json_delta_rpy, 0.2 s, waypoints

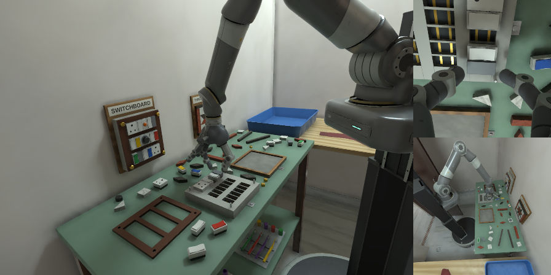R 519 -167 901, 0 0 -100, 79 -62 0, 48, tips 0 -37 176, 30 122 159, 0 35 178, -30 123 159. Base. Camera 532 602 1291, 2 -94 -33, -100 0 -8

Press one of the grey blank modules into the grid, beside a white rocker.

{"arm": {"position": {"x": 0.0, "y": 0.0, "z": -2.0}, "rotation": {"roll": -0.6, "pitch": 0.0, "yaw": -0.5}, "grip": 0.17, "thumb": {"thumb_x": 0.0, "thumb_y": 11.7, "thumb_z": 0.0}, "index": {"index_x": 0.0, "index_y": 2.7, "index_z": -1.8}, "middle": {"middle_x": 0.0, "middle_y": -10.6, "middle_z": 0.0}, "ring": {"ring_x": 0.0, "ring_y": 2.2, "ring_z": -1.7}}}
